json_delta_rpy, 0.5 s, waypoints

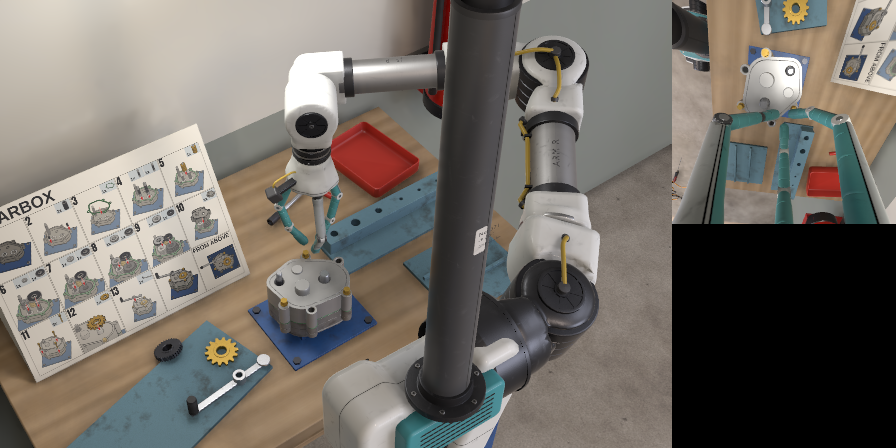R 480 -132 167, 0 0 -100, 95 -30 0, 16, tips 0 -15 199, 12 7 199, -12 7 199. Base. Camera -408 406 1342, 56 -37 -74, -54 -84 1

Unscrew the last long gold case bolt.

{"arm": {"position": {"x": -25.1, "y": -3.8, "z": 0.1}, "rotation": {"roll": 0.0, "pitch": 0.1, "yaw": -77.8}, "thumb": {"thumb_x": 0.0, "thumb_y": 0.9, "thumb_z": 0.0}, "index": {"index_x": -0.3, "index_y": -0.1, "index_z": -0.1}, "middle": {"middle_x": -0.5, "middle_y": -0.2, "middle_z": -0.3}}, "base": {"forward": -0.1, "left": -0.3, "turn_left": 0.0}}
